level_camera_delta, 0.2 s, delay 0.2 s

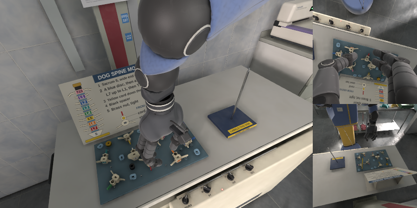R -12 400 240, 0 100 0, -84 0 -54, 41, tips 0 -32 176, 15 31 178, -15 31 178. Base. Camera 616, -6 67 74, 100 9 0

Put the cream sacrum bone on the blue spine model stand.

R497502501500500500501t500500500i500500500m500500500 B574566467
